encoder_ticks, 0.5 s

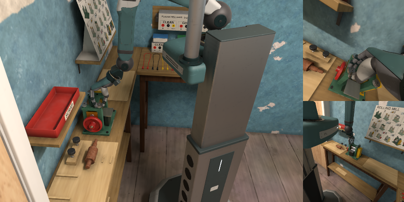R joints -71 57 119 -35 19, 194 477 169, -17 12 -98, 56 83 1, 14, tips 9 31 123, 25 57 126, 7 63 125. Torso joints 936. Base. Camera -797 646 890, 75 -33 -58, -39 -92 2
1237,2701,3397,1650,2266,14,9,31,123,25,57,126,7,63,125,936,0,0,2048

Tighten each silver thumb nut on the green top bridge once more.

1250,2724,3420,1566,2445,0,23,55,114,21,44,120,6,48,119,935,0,0,2048
